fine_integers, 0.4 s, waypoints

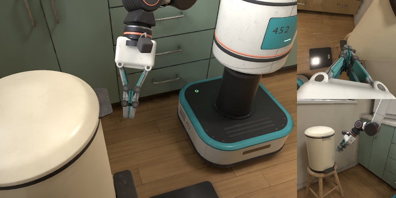R 356 -577 693, 54 -29 -79, -34 -93 12, 0. Camera 789 -654 1138, -70 20 -69, 29 96 -1
35592,-57724,69268,27478,-4214,8995,0

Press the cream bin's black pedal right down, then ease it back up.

39763,-59074,61991,27717,-1108,8317,21
